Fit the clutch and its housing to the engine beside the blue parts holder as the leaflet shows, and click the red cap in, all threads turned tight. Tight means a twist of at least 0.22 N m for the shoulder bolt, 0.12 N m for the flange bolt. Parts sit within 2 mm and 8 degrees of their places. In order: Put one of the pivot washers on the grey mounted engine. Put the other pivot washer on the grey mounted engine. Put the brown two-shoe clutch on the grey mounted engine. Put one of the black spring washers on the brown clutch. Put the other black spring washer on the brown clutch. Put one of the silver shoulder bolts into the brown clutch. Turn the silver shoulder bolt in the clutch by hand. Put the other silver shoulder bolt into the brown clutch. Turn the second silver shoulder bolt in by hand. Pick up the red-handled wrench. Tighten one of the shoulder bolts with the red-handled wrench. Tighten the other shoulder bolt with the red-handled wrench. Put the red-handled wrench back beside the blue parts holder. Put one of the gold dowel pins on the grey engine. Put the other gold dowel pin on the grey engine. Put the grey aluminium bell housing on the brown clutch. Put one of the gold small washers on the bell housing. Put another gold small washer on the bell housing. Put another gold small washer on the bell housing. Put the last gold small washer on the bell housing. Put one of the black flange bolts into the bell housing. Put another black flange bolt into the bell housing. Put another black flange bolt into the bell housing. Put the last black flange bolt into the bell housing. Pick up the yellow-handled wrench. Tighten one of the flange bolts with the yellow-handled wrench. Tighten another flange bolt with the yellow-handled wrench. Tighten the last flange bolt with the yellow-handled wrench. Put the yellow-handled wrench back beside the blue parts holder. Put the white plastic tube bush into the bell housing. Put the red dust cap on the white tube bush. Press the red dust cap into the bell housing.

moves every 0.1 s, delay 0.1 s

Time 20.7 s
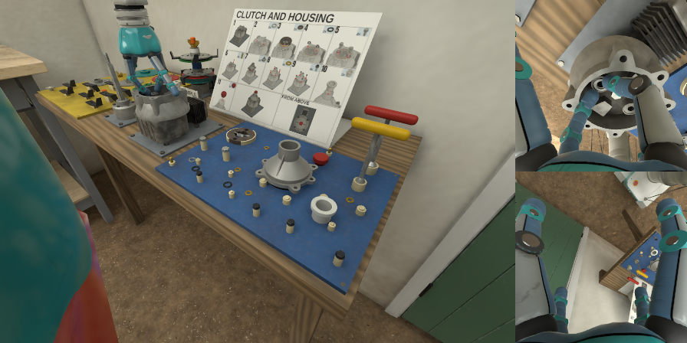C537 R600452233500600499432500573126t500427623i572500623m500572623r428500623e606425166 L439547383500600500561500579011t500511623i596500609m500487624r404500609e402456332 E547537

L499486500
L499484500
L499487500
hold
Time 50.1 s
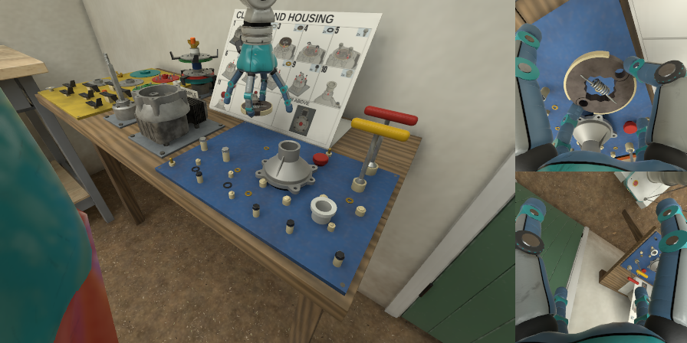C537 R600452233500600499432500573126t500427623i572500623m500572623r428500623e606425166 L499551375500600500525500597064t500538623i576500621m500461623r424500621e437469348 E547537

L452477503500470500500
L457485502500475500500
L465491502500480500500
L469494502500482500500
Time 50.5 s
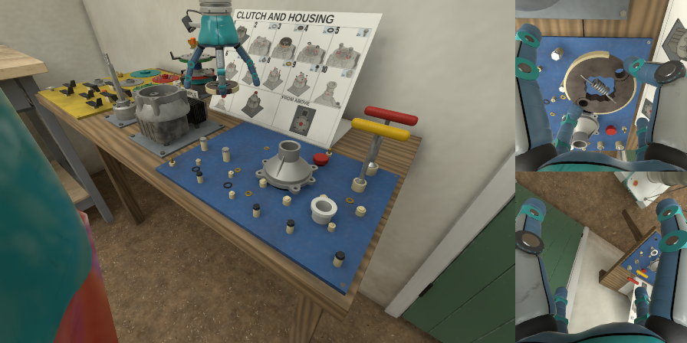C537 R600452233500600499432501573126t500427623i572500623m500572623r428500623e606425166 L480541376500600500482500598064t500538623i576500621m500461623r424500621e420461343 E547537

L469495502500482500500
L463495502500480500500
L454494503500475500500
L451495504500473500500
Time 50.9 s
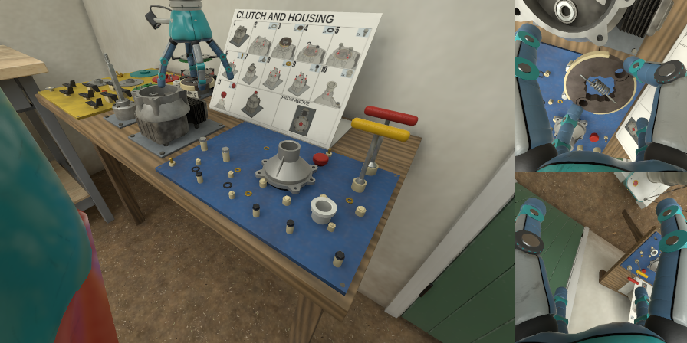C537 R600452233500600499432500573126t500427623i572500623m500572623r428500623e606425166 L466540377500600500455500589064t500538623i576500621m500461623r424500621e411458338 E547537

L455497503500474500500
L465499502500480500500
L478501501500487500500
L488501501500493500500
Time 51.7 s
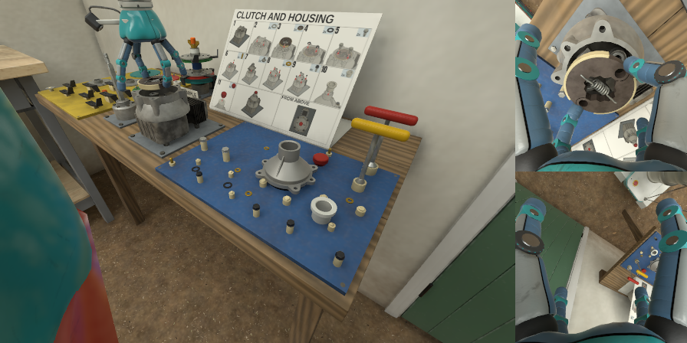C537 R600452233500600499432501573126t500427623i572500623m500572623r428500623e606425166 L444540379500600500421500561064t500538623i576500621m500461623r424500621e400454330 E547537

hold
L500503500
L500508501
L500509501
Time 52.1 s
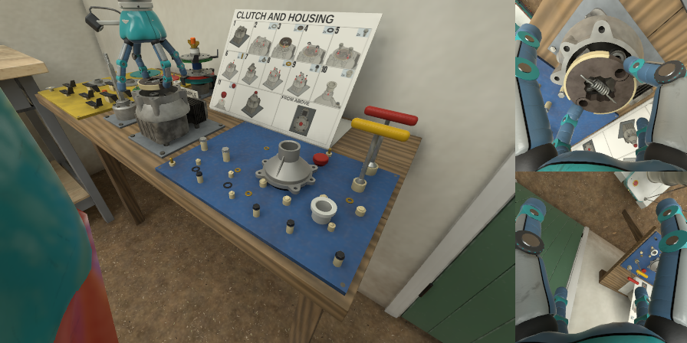C537 R600452233500600499432500573126t500427623i572500623m500572623r428500623e606425166 L444541379500600500421500561064t500538623i576500621m500461623r424500621e401454330 E547537

L500507500
L500503500
hold
hold
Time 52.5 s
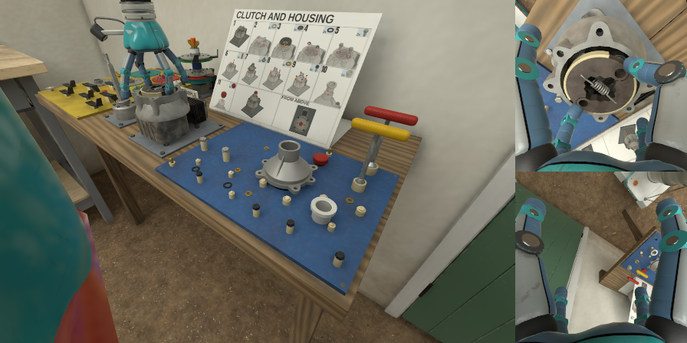C537 R600452233500600499432500573126t500427623i572500623m500572623r428500623e606425166 L444545380500600500421500561064t500538623i576500621m500461623r424500621e402455332 E547537

hold
Lt500492499m500513498
L499499499t500499500m500500501
Lt500501500m500498500
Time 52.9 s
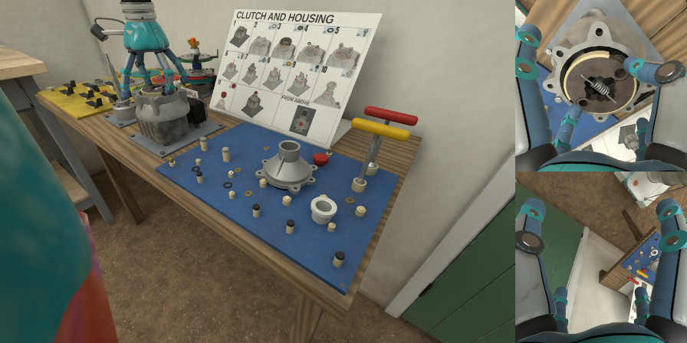C537 R600452233500600499432500573126t500427623i572500623m500572623r428500623e606425166 L444544380500600500421500561065t500539623i576500621m500461623r424500621e402455332 E547537

Lt500503500m500497500
Lt500504500m500496500
Lt500505500i501500499m500496500r499500499
Lt500505500m500495500
Lt500506500m500494500
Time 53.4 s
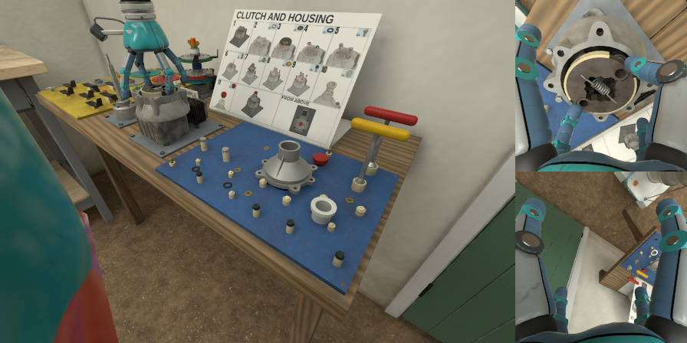C537 R600452233500600499432500573126t500427623i572500623m500572623r428500623e606425166 L444544380500600500421500561067t500540623i576500621m500460623r424500621e402455332 E547537

L499500500500500501500t500507500i501500500m500493500r499500500
Lm500492500
Lt500504500
Lt500499500m500493501
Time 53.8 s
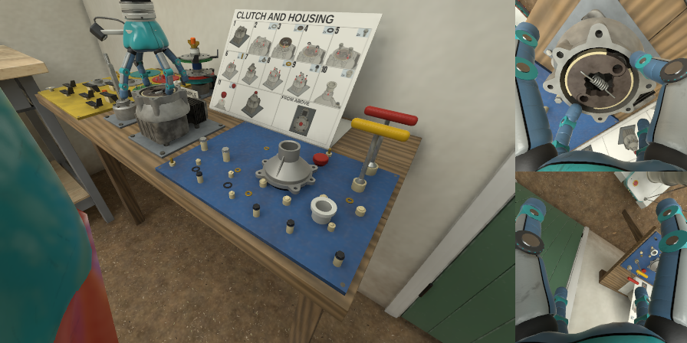C537 R600452233500600499432500573126t500427623i572500623m500572623r428500623e606425166 L444544380499600500421500561075t500546623i577500621m500458622r423500621e402455332 E547537

Lm500493501
Lt500498500m500492501
hold
Lm500491501
hold
L501498499m500491501
L501495499
L502492498m500491500
L502490498i501500499m500493500r499500499
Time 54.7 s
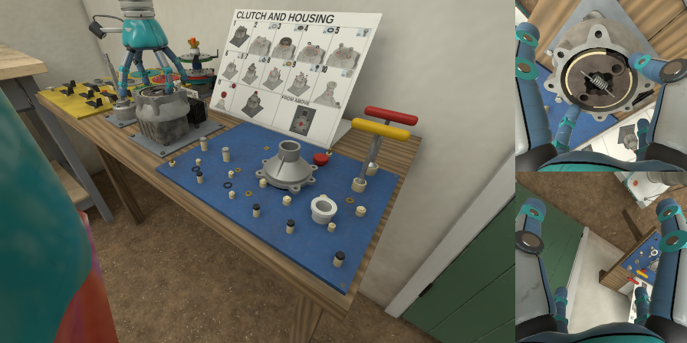C537 R600452233500600499432501573126t500427623i572500623m500572623r428500623e606425166 L444543380499600500421500561079t500544623i577500621m500452624r423500621e402455332 E547537

L504490494i509500495m500503499r491500495
L509491486i511500494m500506500r489500494
L515494476500499500500i514500491m500506500r486500491
L521497468500498499500i511500492r489500492
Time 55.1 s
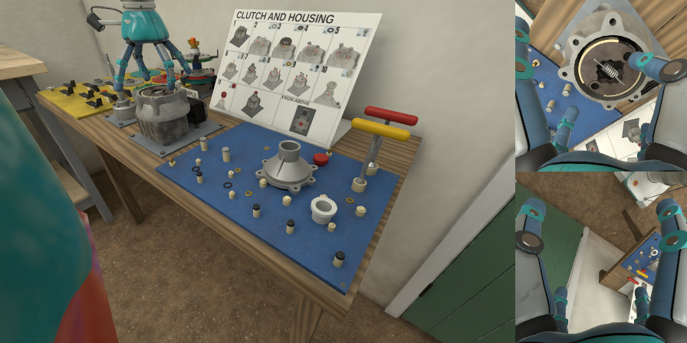C537 R600452233500600499432501573126t500427623i572500623m500572623r428500623e606425166 L447540376499600500421499561078t500544623i586500616m500453623r414500616e400454330 E547537

L522499466500497499500i507500495r493500495
L519500469i504500497r496500497
L516500473500499500500i503500498r497500498
L514501477500499500500
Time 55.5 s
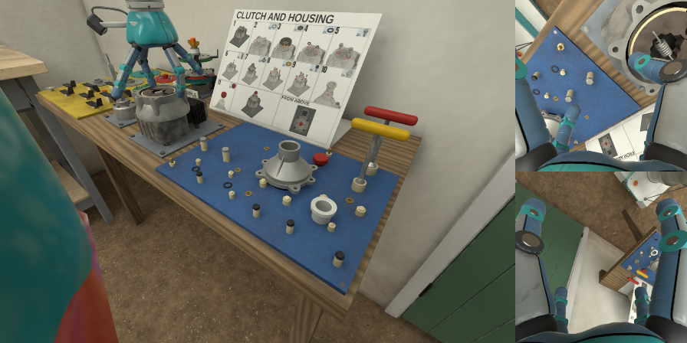C537 R600452233500600499432501573126t500427623i572500623m500572623r428500623e606425166 L455540362500600500419500559076t500544623i595500610m500455623r405500610e399452329 E547537

L516504475500498500500
L520509470
L521516467500498499500
L520525468500498499500e518511515
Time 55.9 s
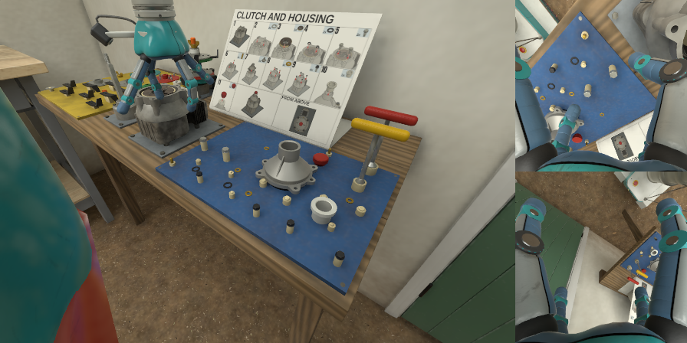C537 R600452233500600499432501573126t500427623i572500623m500572623r428500623e606425166 L463543350499600500418499557076t500544623i596500608m500455623r404500608e401454331 E547537

L515532474500497500500
L511534484
L505530490
L501521495500499499500
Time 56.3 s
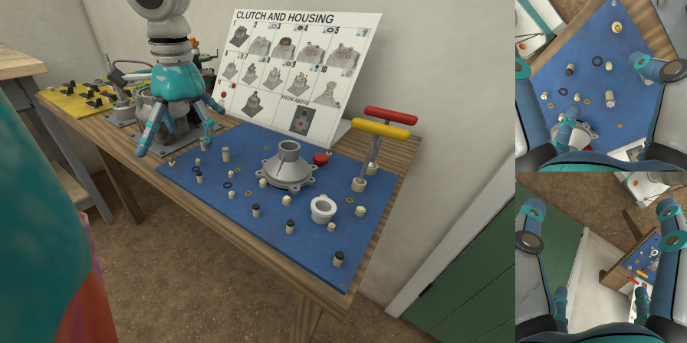C537 R600452233500600499432500573126t500427623i572500623m500572623r428500623e606425166 L469557341499600500416499554075t500544623i596500608m500455623r404500608e409460338 E547537

L500511499
L500505500
L500502500
hold
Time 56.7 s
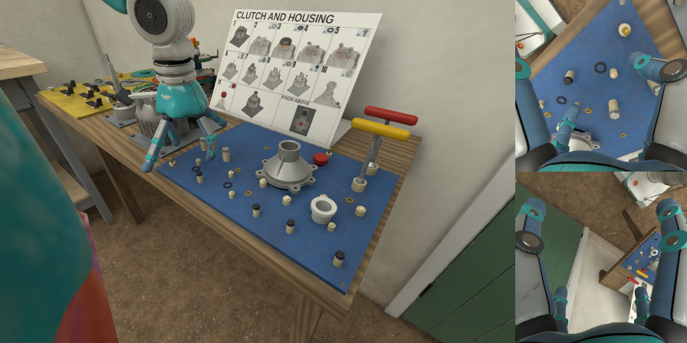C537 R600452233500600499432500573126t500427623i572500623m500572623r428500623e606425166 L469562340500600500415500553075t500544623i596500608m500455623r404500608e411463340 E547537

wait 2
Lt500492501m500508500
Lt500488501m500512500
Lt500488500m500512499
Lt500487500m500513500
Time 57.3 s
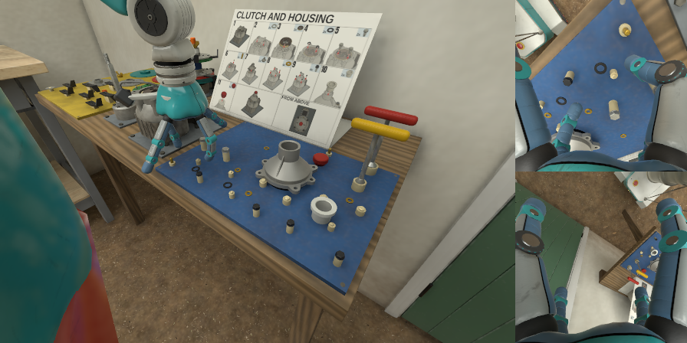C537 R600452233500600499432500573126t500427623i572500623m500572623r428500623e606425166 L469562340500600500415500553063t500537624i596500608m500461624r404500608e411464340 E547537

Lt500487500m500513500
Lt500488500m500512500
Lt500494500m500506500
Lt500497500m500506500
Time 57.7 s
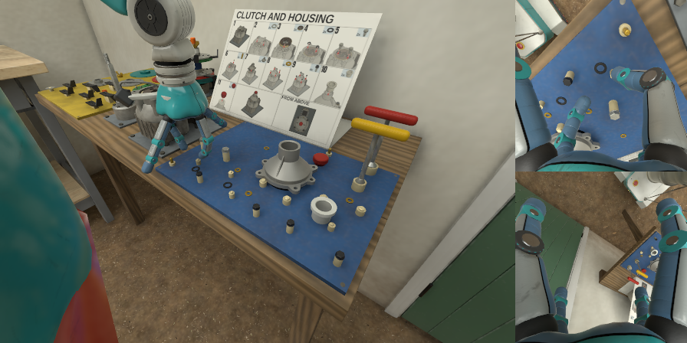C537 R600452233500600499432500573126t500427623i572500623m500572623r428500623e606425166 L469562340500600500415500553033t500522624i596500608m500476624r404500608e411464340 E547537

Lt500493497i499500501m500510496r501500501
Lt500499500i499500500m500503500r501500500
L499502499
L499508499t500503501i501500499r499500499
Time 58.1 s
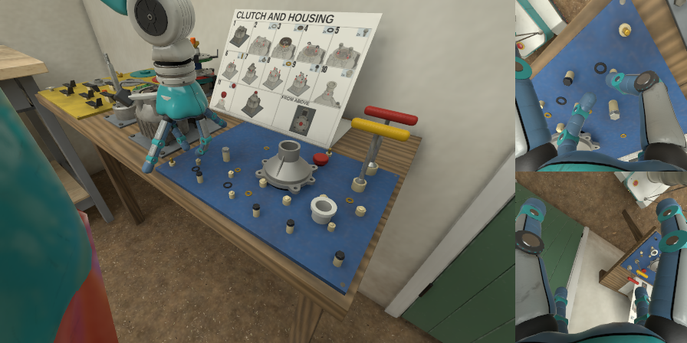C537 R600452233500600499432500573126t500427623i572500623m500572623r428500623e606425166 L469562340500600500415500553018t500516622i596500609m500484622r404500609e411464340 E547537

L499514499i502500498r498500498
L498519499i502500498r498500498
L498518500i503500497r497500497
L499513499
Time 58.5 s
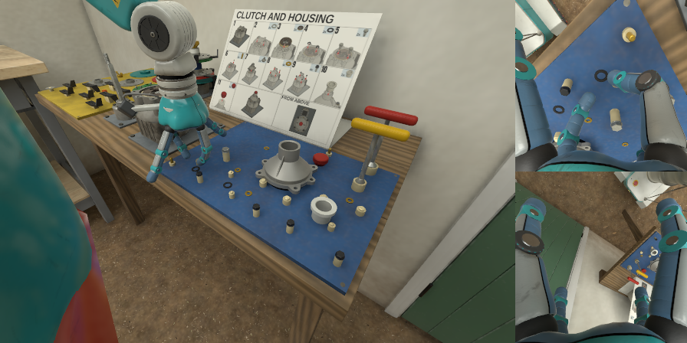C537 R600452233500600499432500573126t500427623i572500623m500572623r428500623e606425166 L469568340500600500415500553023t500518623i593500611m500482623r407500611e413467341 E547537

L500506500500499500500i503500497r497500497
hold
Lm500499500
hold
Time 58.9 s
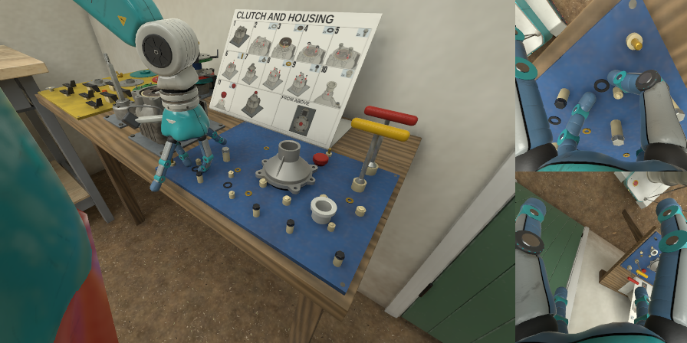C537 R600452233500600499432500573126t500427623i572500623m500572623r428500623e606425166 L469572340500600500415500553023t500518623i592500612m500482623r408500612e414469342 E547537

hold
Lt500495500m500504500
hold
Lt500495500m500504500
Lt500495500m500505500
Lt500495500
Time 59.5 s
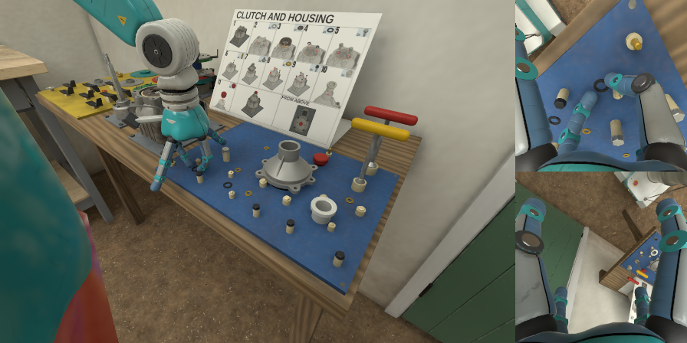C537 R600452233500600499432500573126t500427623i572500623m500572623r428500623e606425166 L469572340500600500415500553015t500514623i592500612m500485623r408500612e414469342 E547537

Lt500495500m500505500
Lt500495500m500505500
Lt500495500m500505500
Lt500495500m500505500
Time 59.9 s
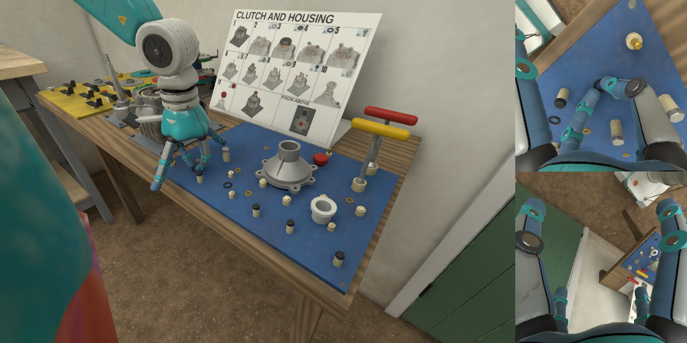C537 R600452233500600499432500573126t500427623i572500623m500572623r428500623e606425166 L469572340500600500415500553004t500508623i592500612m500490623r408500612e414469342 E547537

Lt500497498m500504497
Lt500496497i501500499m500507496r499500499
Li499500500r501500500
Li499500501r501500501
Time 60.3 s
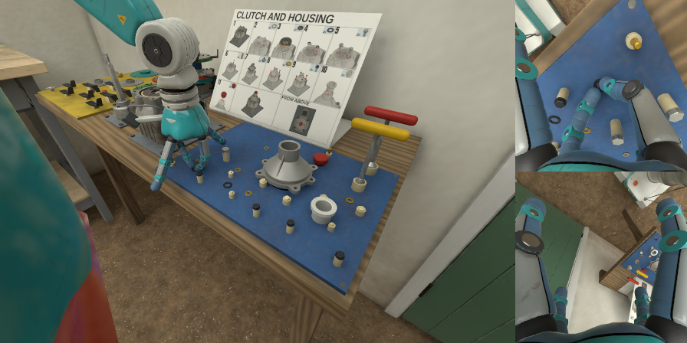C537 R600452233500600499432500573126t500427623i572500623m500572623r428500623e606425166 L469572340500600500415500553003t500507624i592500613m500490624r408500613e414469342 E547537

hold
hold
L499497499
L499493499i499500500r501500500
L499486500500501500500
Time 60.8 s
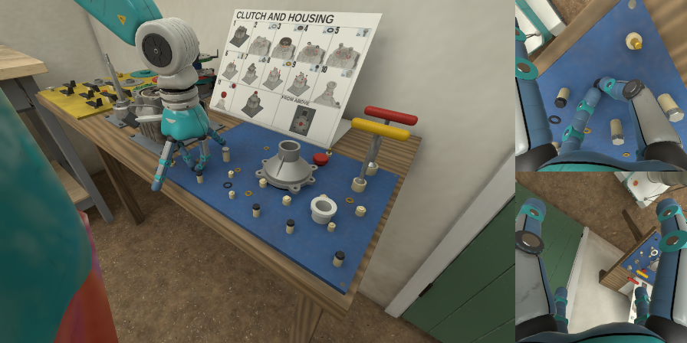C537 R600452233500600499432500573126t500427623i572500623m500572623r428500623e606425166 L469571340500600500415500553003t500507624i591500613m500490624r409500613e414469342 E547537

L499480501
L498471503500501500500i496500503r504500503
L496462506
L489456514500502500500
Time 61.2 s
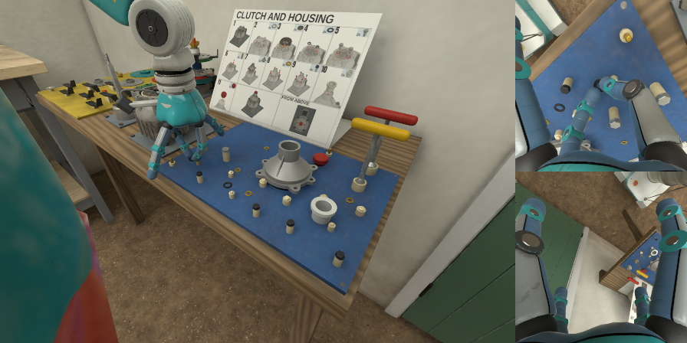C537 R600452233500600499432500573126t500427623i572500623m500572623r428500623e606425166 L468563341500600500416500554003t500507624i589500614m500490624r411500614e411464339 E547537

L483455522
L478462530500502500500
L475471535500502501500
L476481533500502501500
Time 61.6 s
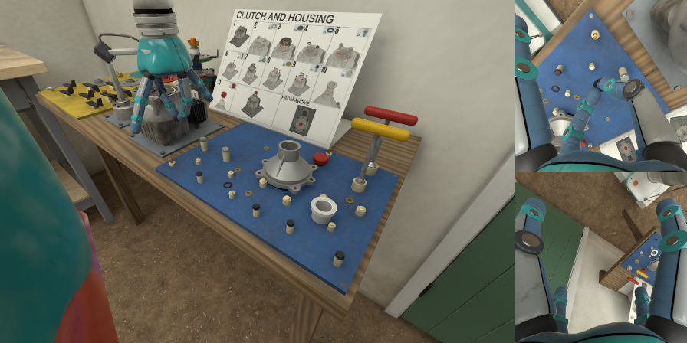C537 R600452233500600499432500573126t500427623i572500623m500572623r428500623e606425166 L462546350500600500417500556003t500507624i585500617m500491624r415500617e402454332 E547537

L480488528500502500500
L483493524
L483495523500501500500
L479495528
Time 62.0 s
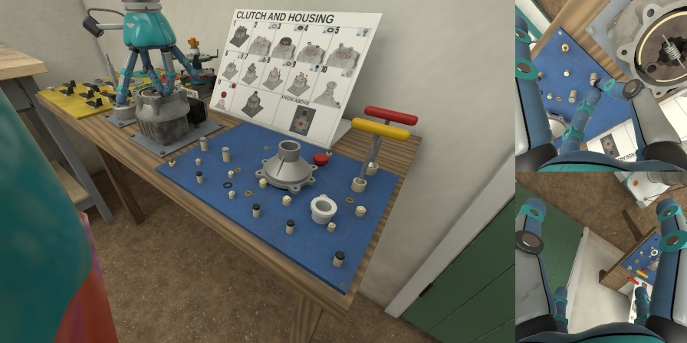C537 R600452233500600499432500573126t500427623i572500623m500572623r428500623e606425166 L453540362500600500419500558003t500507624i585500617m500491624r415500617e398452328 E547537

L475495534500502501500
L474496536
L477498532500502500500
L483500522
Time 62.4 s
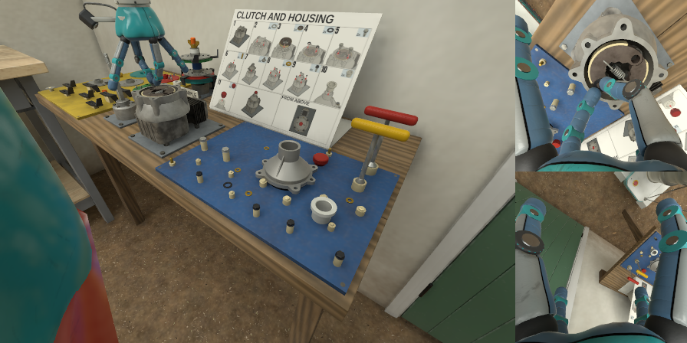C537 R600452233500600499432500573126t500427623i572500623m500572623r428500623e606425166 L444539376500600500420500560003t500507624i585500617m500491624r415500617e399452329 E547537

L490502513
L495502506
L498501503
hold
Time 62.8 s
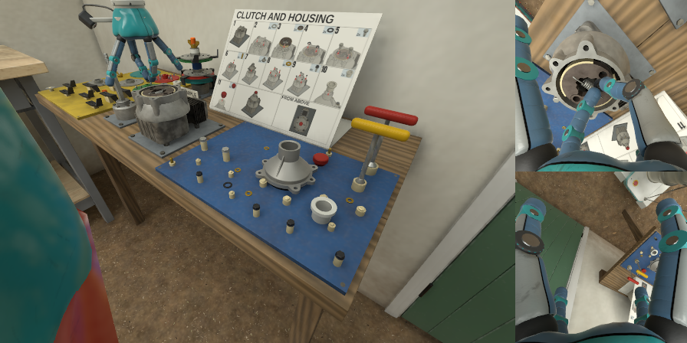C537 R600452233500600499432500573126t500427623i572500623m500572623r428500623e606425166 L439540383500600499421500561003t500507624i585500617m500491624r415500617e400454330 E547537

L499499500
hold
hold
L500504499
L500509499
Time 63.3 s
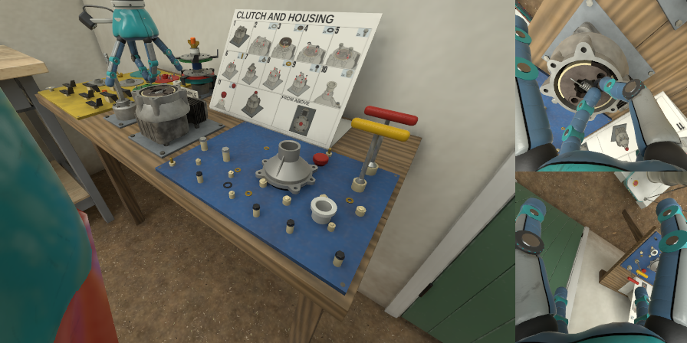C537 R600452233500600499432500573126t500427623i572500623m500572623r428500623e606425166 L438540383500600500421500561003t500507624i585500617m500491624r415500617e400454330 E547537

L499510499
L499507499500501500500
L500503499
hold
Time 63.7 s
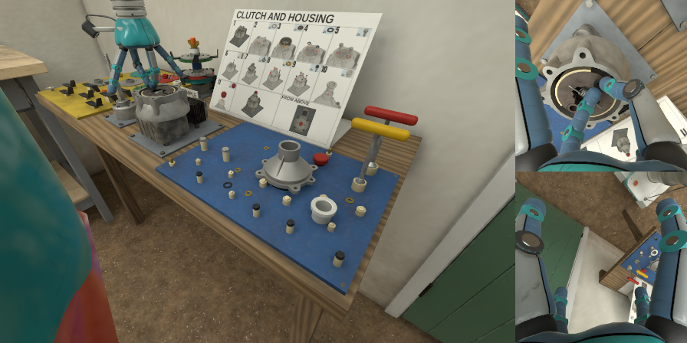C537 R600452233500600499432500573126t500427623i572500623m500572623r428500623e606425166 L438544383500600500421500561003t500507624i585500617m500491624r415500617e401455331 E547537

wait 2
Li501500499m500506496r499500499
Lt500498498i503500497m500504497r497500497
Lt500501499i508500494m500501499r492500494
Lt500504500i510500492m500498500r490500492
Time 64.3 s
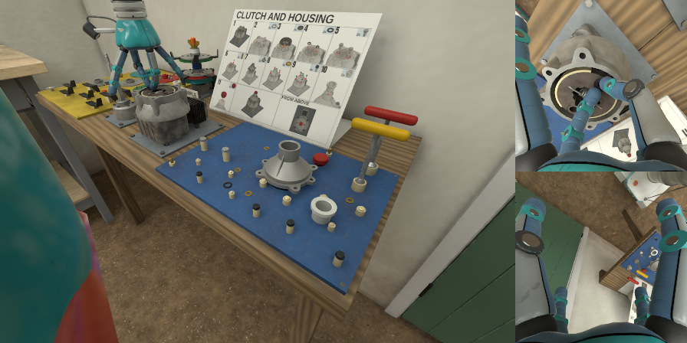C537 R600452233500600499432500573126t500427623i572500623m500572623r428500623e606425166 L438544383500600500421500561004t500507624i586500617m500491623r414500617e401455331 E547537

Lr493500494
L499499500i505500496r495500496
Lt500501500
hold
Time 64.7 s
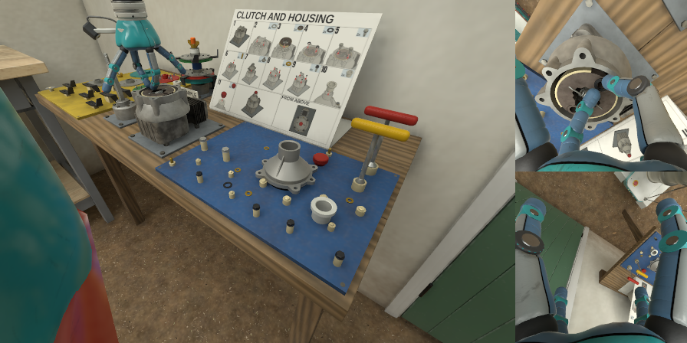C537 R600452233500600499432500573126t500427623i572500623m500572623r428500623e606425166 L438544383500600500421500561009t500511623i595500609m500489623r405500609e401455331 E547537

hold
L500495499t500507500m500493500
L501492499500501500500
L504491495501507500500
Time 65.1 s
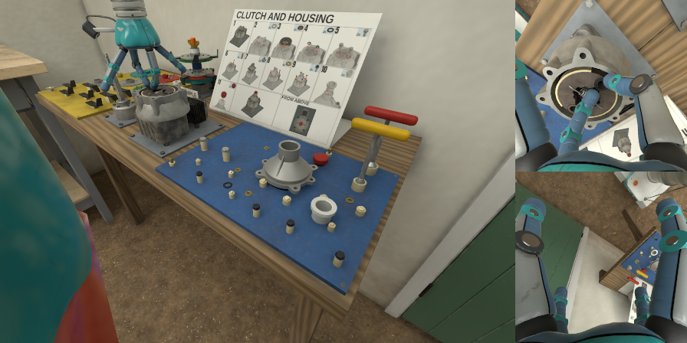C537 R600452233500600499432500573126t500427623i572500623m500572623r428500623e606425166 L438543383500600500421500561015t500515623i596500608m500486623r403500608e401455331 E547537

L509491490500515500500
L516493481500526500500t500501500
L523495473500535500500
L529497466500544500500
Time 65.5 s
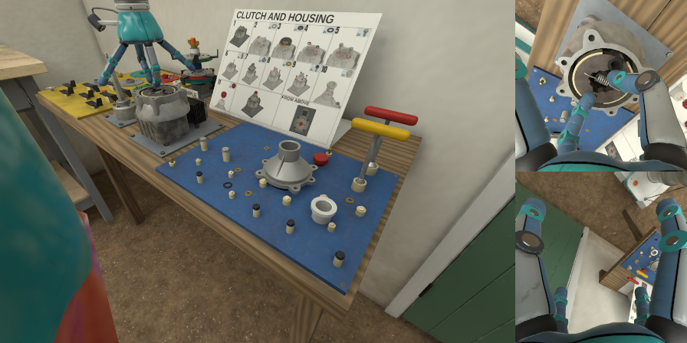C537 R600452233500600499432501573126t500427623i572500623m500572623r428500623e606425166 L444541377500600500442500581023t500518623i596500608m500482623r403500608e400454330 E547537

L532498463500548500500
L528500466499543500500
L523500473499535500500
L517500479500527500500
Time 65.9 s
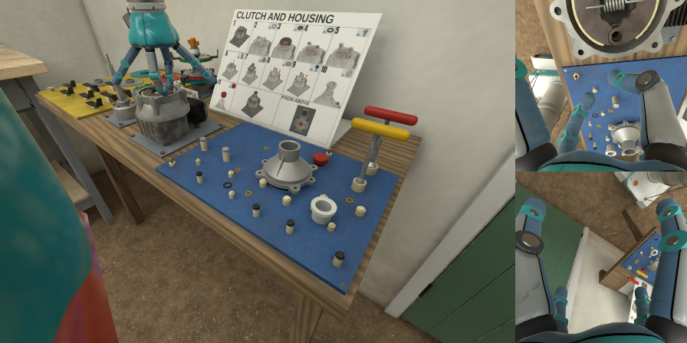C537 R600452233500600499432500573126t500427623i572500623m500572623r428500623e606425166 L456540363500600500503500600023t500518623i596500608m500482623r403500608e400453329 E547537

L514500483500522500500
L515500482500522500500
L516500481500524500500e508499505
L515500482500523500500e507500505
